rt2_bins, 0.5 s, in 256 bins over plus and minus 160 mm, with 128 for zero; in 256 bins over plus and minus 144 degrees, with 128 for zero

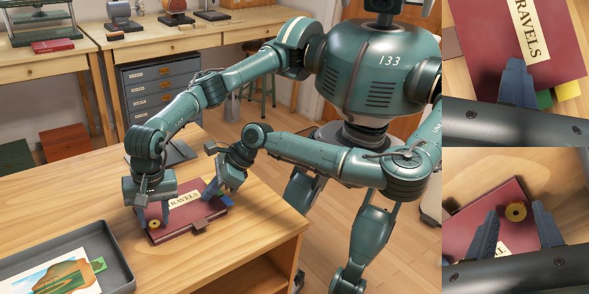R 630 -206 52, 0 0 -100, 83 -56 0, 40. L 481 -183 41, 41 -40 -82, -69 -72 0, 0. Base. Camera 956 269 617, -63 -54 -55, -66 75 1

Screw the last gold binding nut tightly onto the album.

0 112 87 137 128 128 177 162 128 128 128 128 128 128 255 128 128 128
